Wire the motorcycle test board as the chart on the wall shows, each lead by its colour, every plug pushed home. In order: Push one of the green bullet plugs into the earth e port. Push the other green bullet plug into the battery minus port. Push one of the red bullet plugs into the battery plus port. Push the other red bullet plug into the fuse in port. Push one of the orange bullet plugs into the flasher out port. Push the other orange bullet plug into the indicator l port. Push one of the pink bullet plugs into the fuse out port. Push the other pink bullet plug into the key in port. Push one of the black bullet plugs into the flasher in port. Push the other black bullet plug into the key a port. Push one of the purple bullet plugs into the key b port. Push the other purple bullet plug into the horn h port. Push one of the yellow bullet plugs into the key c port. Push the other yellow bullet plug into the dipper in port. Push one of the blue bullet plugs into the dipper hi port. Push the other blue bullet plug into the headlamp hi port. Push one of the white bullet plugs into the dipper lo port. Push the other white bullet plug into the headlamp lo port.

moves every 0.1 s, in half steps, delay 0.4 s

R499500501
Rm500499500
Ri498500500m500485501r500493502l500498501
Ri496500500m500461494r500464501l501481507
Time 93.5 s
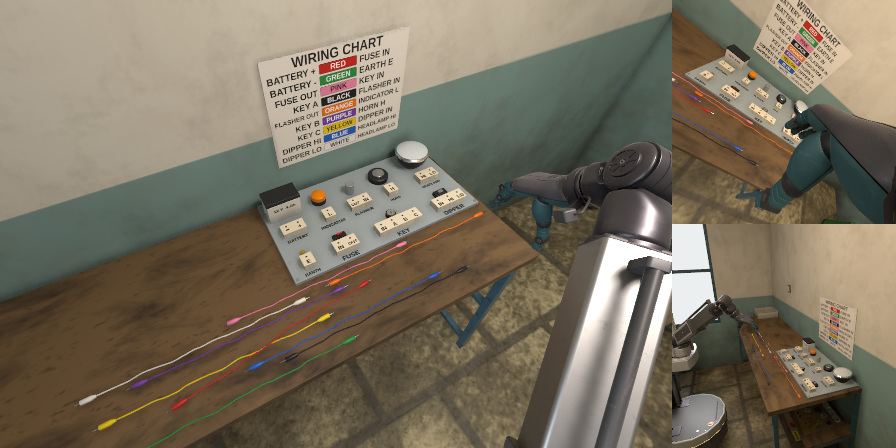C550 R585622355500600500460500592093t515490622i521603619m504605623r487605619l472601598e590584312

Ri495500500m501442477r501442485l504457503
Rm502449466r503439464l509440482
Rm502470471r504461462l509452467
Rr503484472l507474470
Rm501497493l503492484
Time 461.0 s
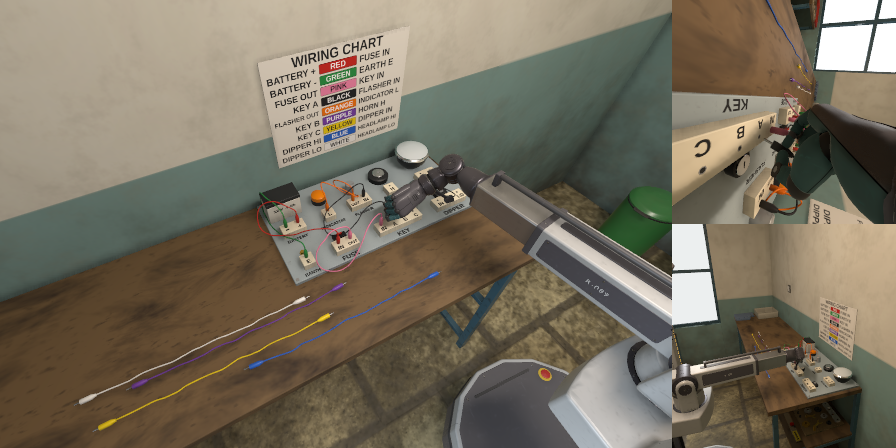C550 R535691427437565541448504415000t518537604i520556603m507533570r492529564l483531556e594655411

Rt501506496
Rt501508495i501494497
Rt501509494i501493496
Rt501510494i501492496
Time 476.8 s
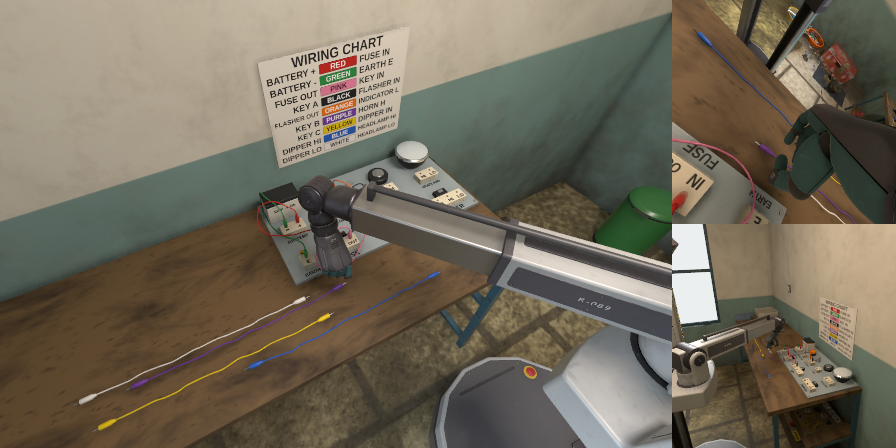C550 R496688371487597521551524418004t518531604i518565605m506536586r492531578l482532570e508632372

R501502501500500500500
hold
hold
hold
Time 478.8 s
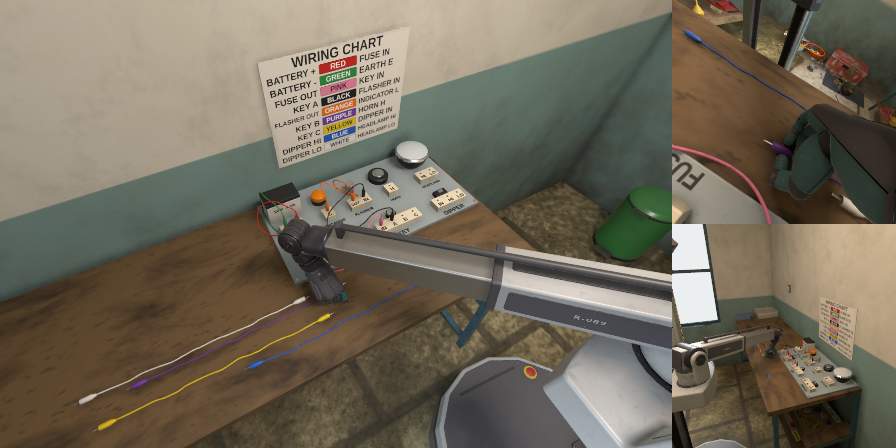C550 R498710368512596526554515417003t518531604i519562602m506536586r492531578l482532570e496655368

Rt500501499i500500501m500500499r500500498l501500499
Rt500503498i500498500m500498496r500499496l502499496
hold
Rt500504499i500497500m500498496r500499496l502499496
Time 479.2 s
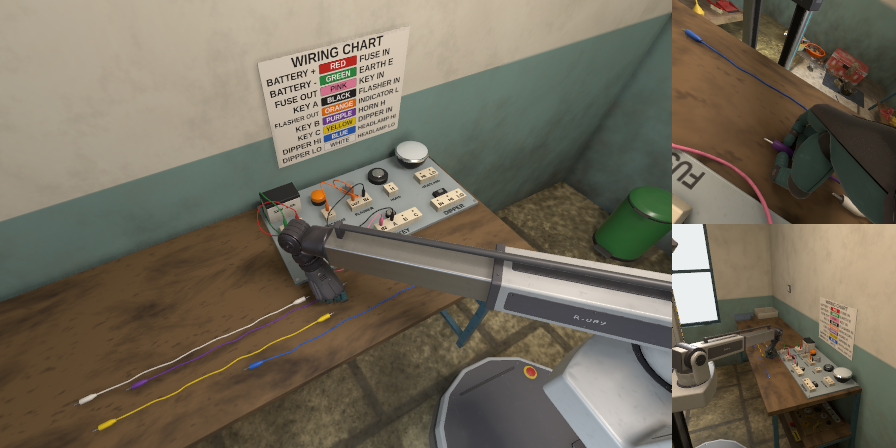C550 R498710368512596526554516417000t518535604i519558602m506536586r492531578l482532570e496655368

Ri500497500m500498496r500499496l501499496
Rm500499496r500499496l501499496
Rm500499496r500499496l501499496
Rm500499496r500499496l501500497
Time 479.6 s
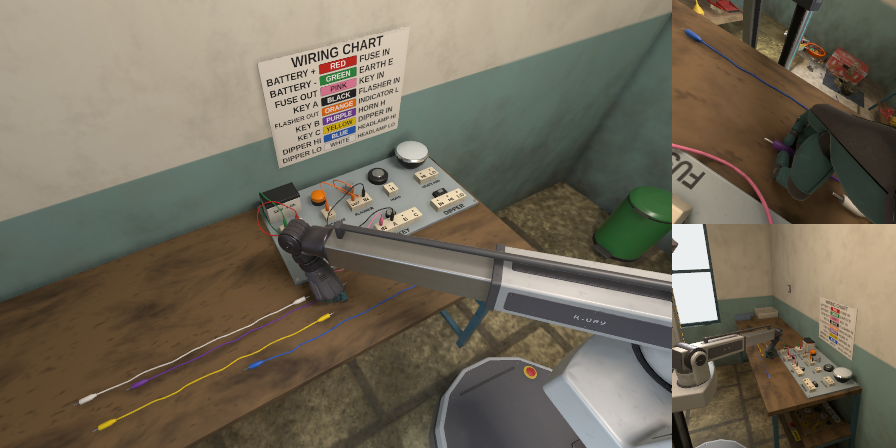C550 R498710368512596526554516417000t518536603i519558602m506535583r492531575l483531567e496655368

Rt500504498i501495499m500499496r500499496
Rt501507496i502492497m500499496r500499496l500501499
R500504503t501508495i502491496m500499496r500499496l500501498
Rm500500496r500500496
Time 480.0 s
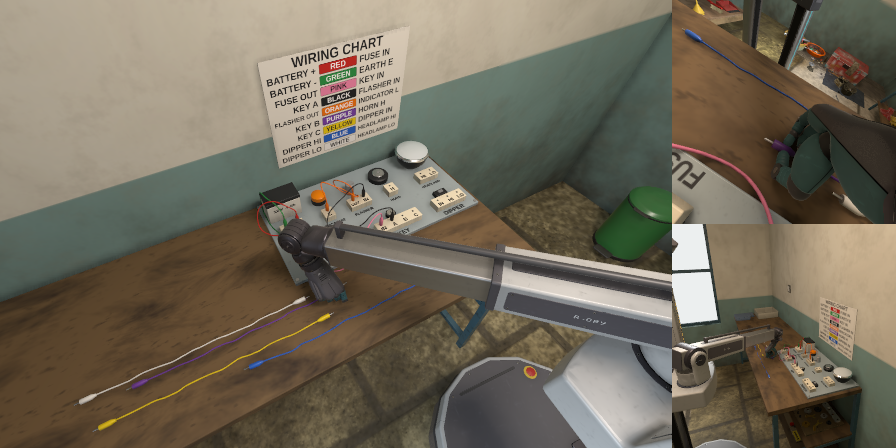C550 R498710368512596526554516417000t518537603i519558602m507533579r492530572l484530562e496655368

R503502503r500500496l500501498
Rm500501497l500500499
R500500503
R500494503
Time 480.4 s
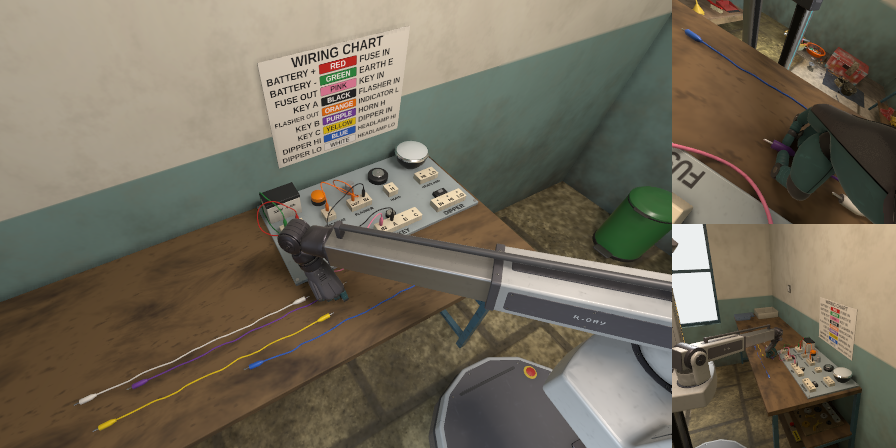C550 R498710368512596526554516417000t518537603i521557602m507532574r492528568l483531559e496655368

R501486501
R503474503t500504498i499494497r500501498
R506462503500502503500t500501499i499496498
R513438507500506508500
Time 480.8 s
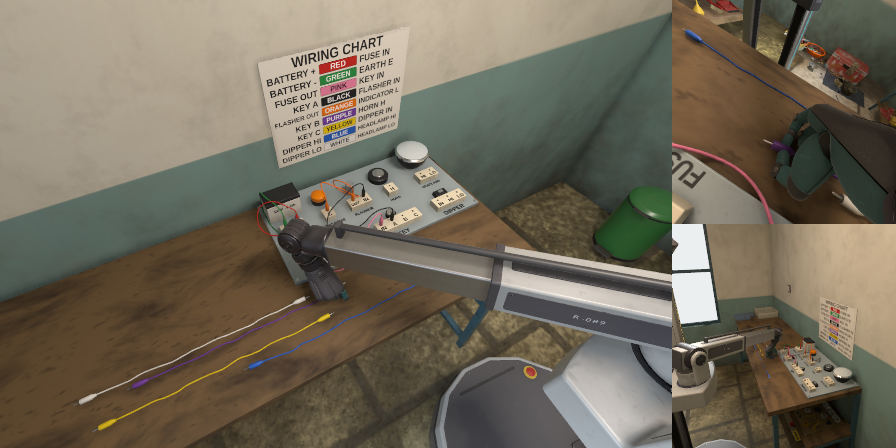C550 R498710368512596526554516417000t518537603i521557602m507533570r492528565l483531557e496655368

R521416510501508513500
R527398513503512517500
R533388515503514520500
R537384520503514523500
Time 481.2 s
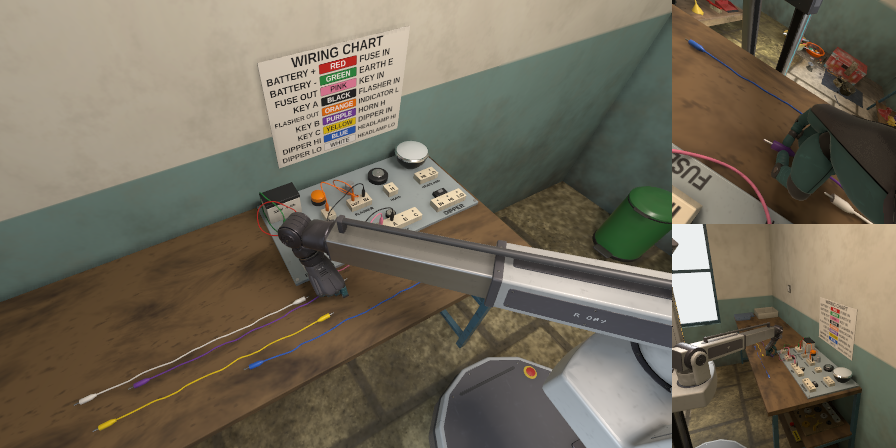C550 R498703369511596526552517416000t518537604i519558603m507533570r492529564l483531557e498650368

R540384520503516523500t501503498i501495497
R545388523501516521500t501504497i501494496
R552390524501516521500t501505497i501493496
R559394528500516523500t500507496i501492495
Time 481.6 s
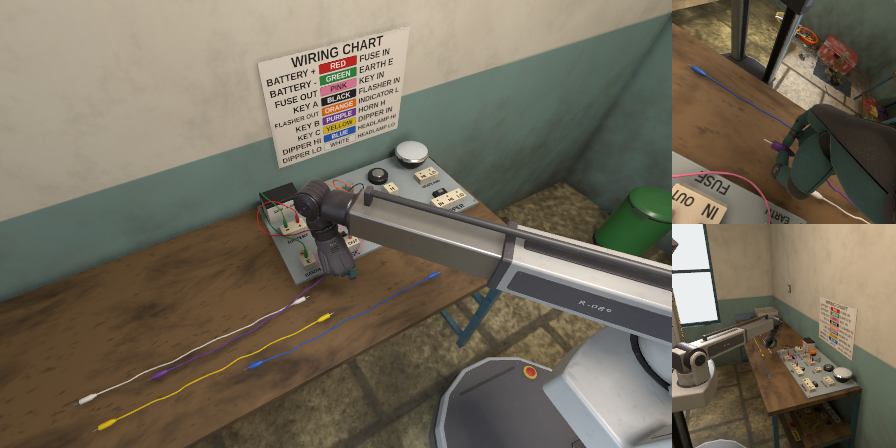C550 R504681371500596527542525413000t518537604i520558603m507533570r492529564l483531557e509630370

R565402531499516524500
R578420538499518524500t501508495i502492495
R593438545499520524500t501510495i502490494
R606464549497518523500
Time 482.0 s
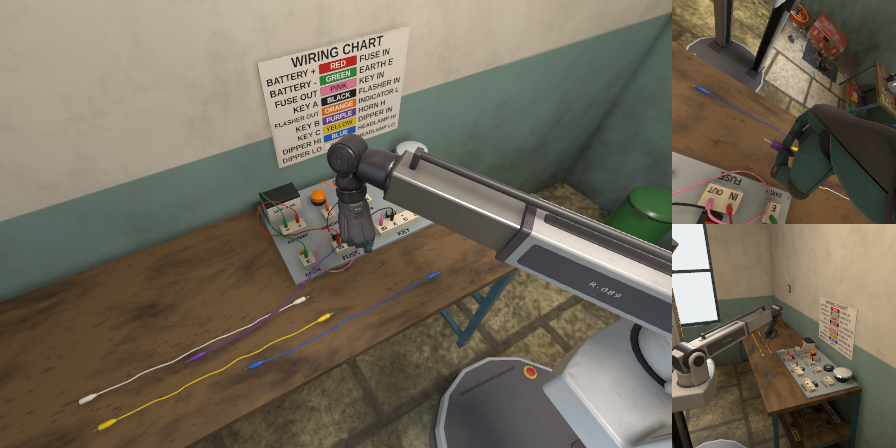C550 R514657376487595530527532409000t518537604i520557603m507533570r492529564l483531557e528607373

R610486551496516521500
R613496551496518521500
R612500555497518523500t502511494
R598500569496520527500
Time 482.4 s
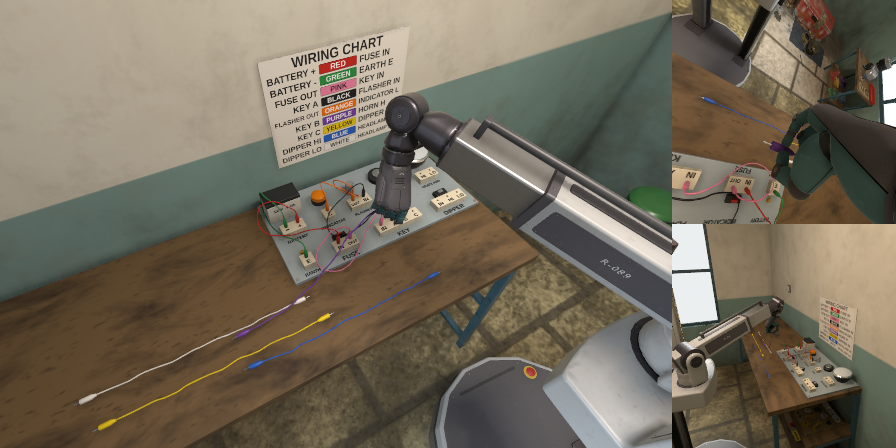C550 R531641383474591531508534406000t518537604i521556602m507533570r492529564l483531557e554592379

R574500585493522530500
R521500600492524531500
R473500609490524530500
R445502606489522528500
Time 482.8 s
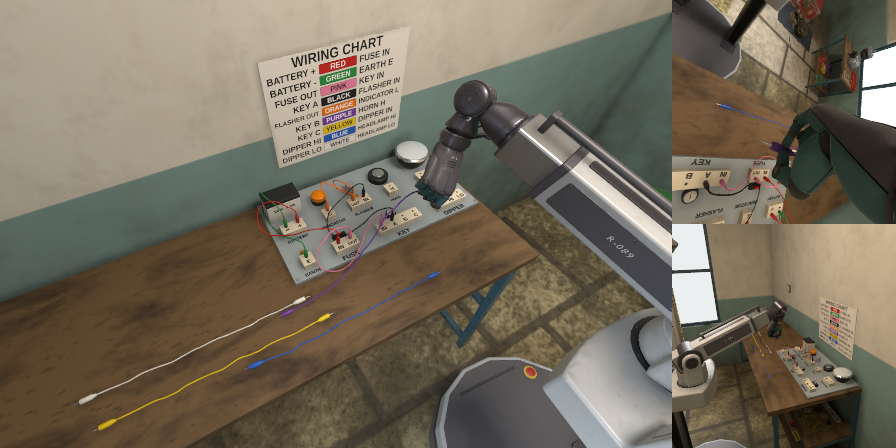C550 R554640394462587533490531406000t517537605i521556602m507533570r492529564l483531557e584593385

R438502599490520530500
R445502581493518527500
R458504562494518525500
R475510537494516523500
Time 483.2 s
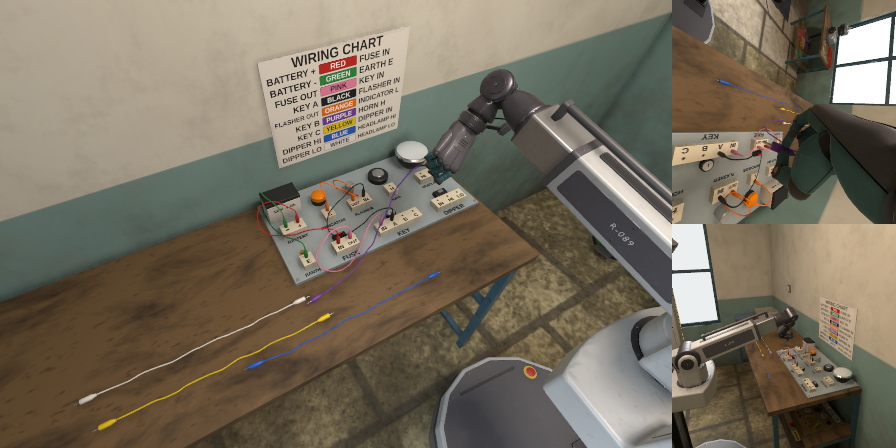C550 R556639415449579534468520407000t517537605i521556602m507533570r492529564l483531557e599598401

R489514517494516520500
R496510504497510514500t503509495i501492496
R499506501499504507500t503506497i500495498
R500502500500502503500t502505497i498496498
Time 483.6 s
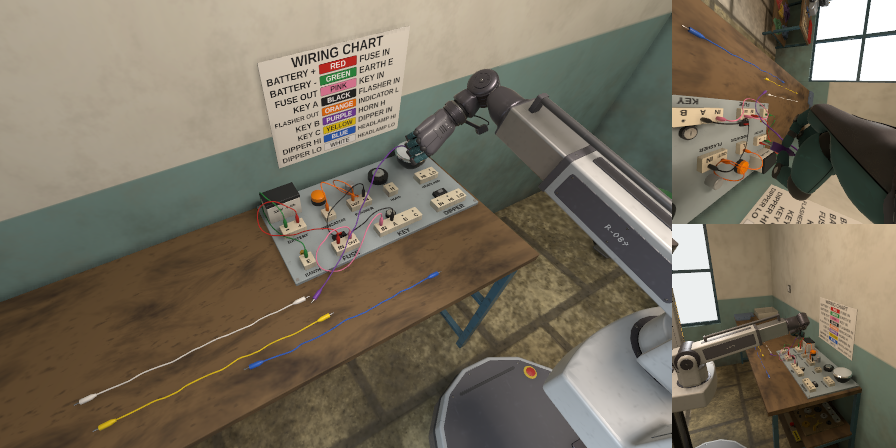C550 R545640431440570537453506412000t517537605i521556602m507533570r492529564l483531557e597604416

R500500500
hold
hold
hold
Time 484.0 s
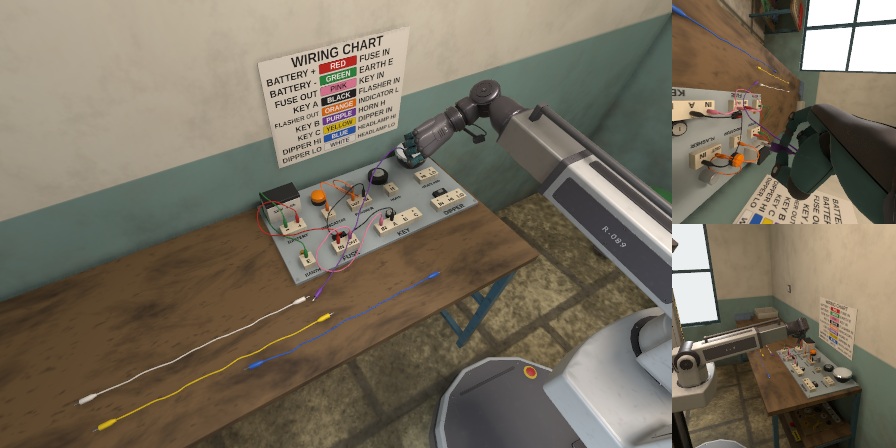C550 R544641433436566540447500415000t518537605i522556603m507533570r492529564l483531557e600609416

hold
hold
hold
hold
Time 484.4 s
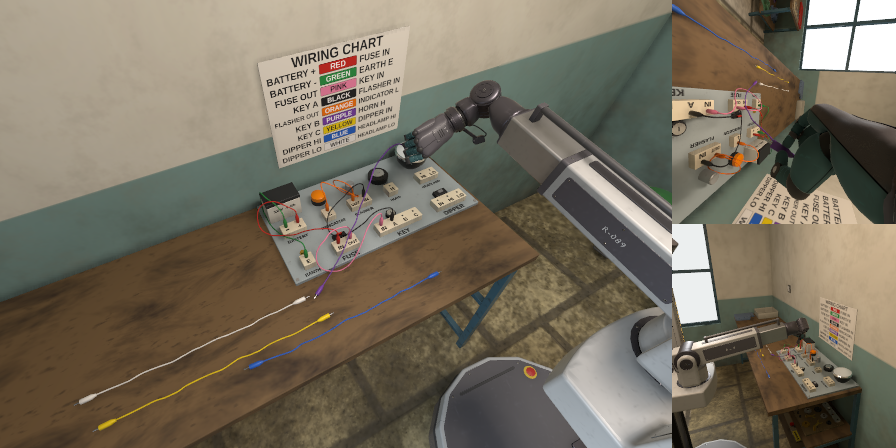C550 R544641432436566540447500415000t519537605i519556603m507533570r492529564l483531557e600609416

R501502501
R501510501e499512501
R501522501e499524501
R500532503e501534501
R500540503e501542501
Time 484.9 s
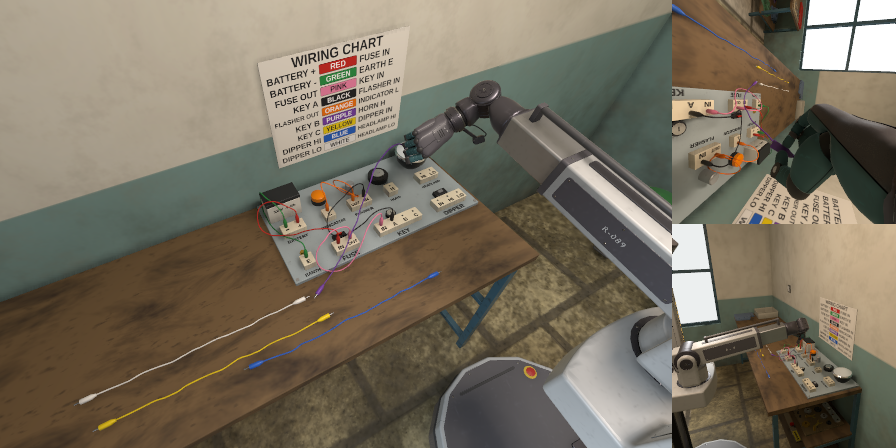C550 R544641432436566540447500415000t519537605i519556603m507533570r492529564l483531557e600609416

R501550501e501552501
R501560501e503558500
R501554501e503552500
R501544501e501544501
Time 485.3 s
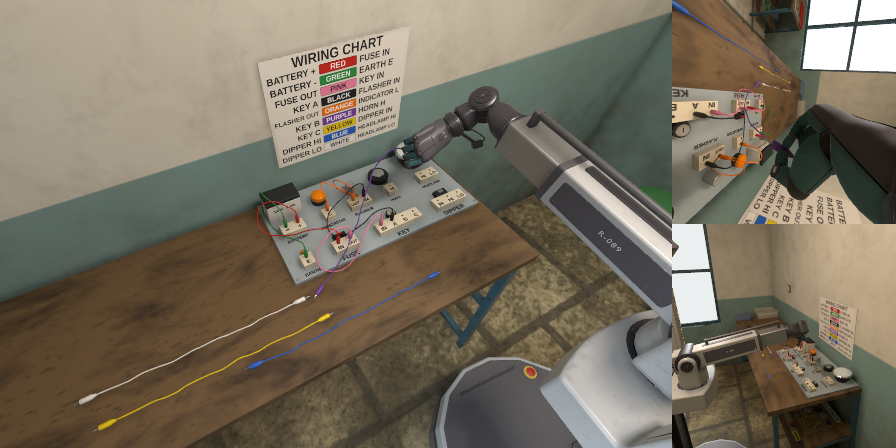C550 R544646432436566540447500415000t519537605i519556603m507533570r492529564l483531557e600614416

R501538501e501538501
R501534501e501536501
R501536501e501538501
R501544501e501546501
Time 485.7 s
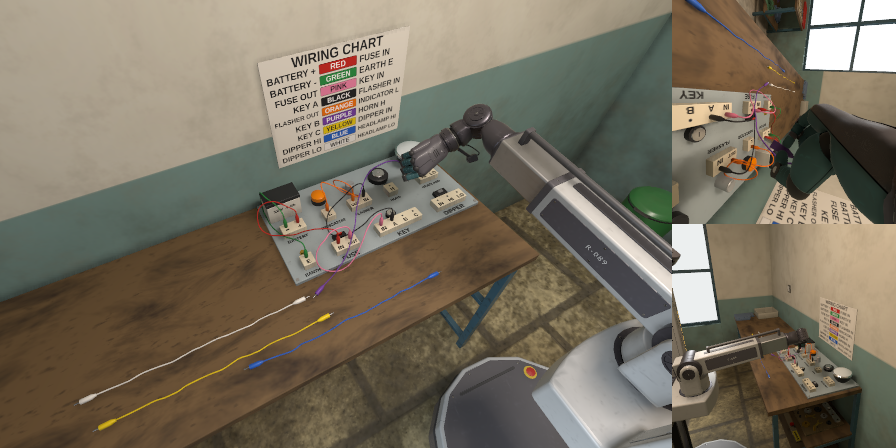C550 R544656432436566540447500415000t519537605i519556603m507533570r492529564l483531557e600625416

R500546503e500546503
R500540503e499540501
R501538501e500540500
R501542501e500544500
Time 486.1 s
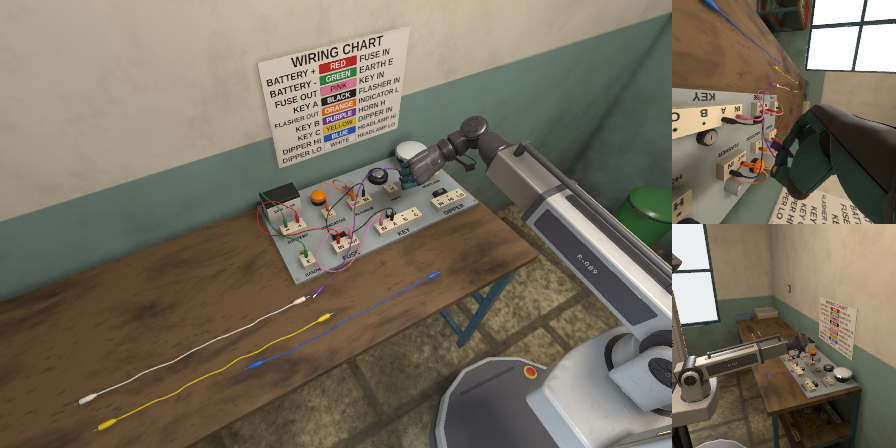C550 R544666432436566540447500415000t519537605i519556603m507533570r492529564l483531557e600633416

R501544501e500544500
R501540501e500540500
R501536501e500538500
R501538501t499505497e500540500
